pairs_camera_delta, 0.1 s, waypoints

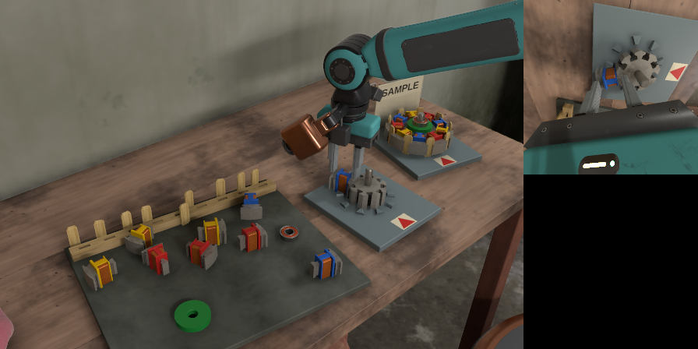R 164 -12 1138, 1 83 56, 86 27 -42, 37. Camera 710, 0 -82 -57

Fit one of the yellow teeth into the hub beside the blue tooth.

position x=-59 y=+1 z=-41 rotation rx=+0.4 ry=-10.4 rz=-5.9
